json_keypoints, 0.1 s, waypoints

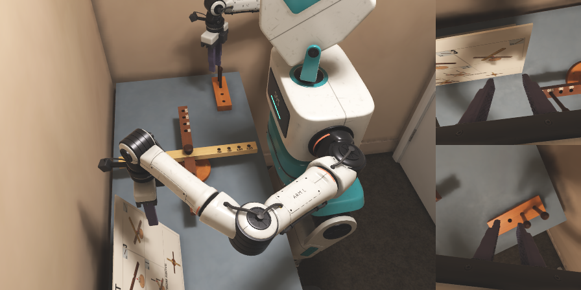R 249 -478 173, 1 1 -100, -62 -79 -1, 34. L 521 200 240, 0 0 -100, -2 -100 0, 56. Base. Camera 439 789 1143, -10 -66 -75, -99 16 0
{"right": {"points": [248.6, -478.4, 293.3, 265.9, -456.7, 173.6, 232.8, -498.9, 173.1]}, "left": {"points": [521.7, 200.3, 360.5, 520.7, 161.8, 240.6, 522.1, 238.1, 240.4]}, "base": [0.0, 0.0, 0.000]}

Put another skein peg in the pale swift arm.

{"right": {"points": [222.4, -509.8, 287.2, 237.6, -489.0, 167.0, 204.5, -531.1, 167.4]}, "left": {"points": [521.3, 200.5, 360.2, 520.4, 161.8, 240.4, 521.8, 238.1, 240.0]}, "base": [-0.8, 0.0, 0.000]}
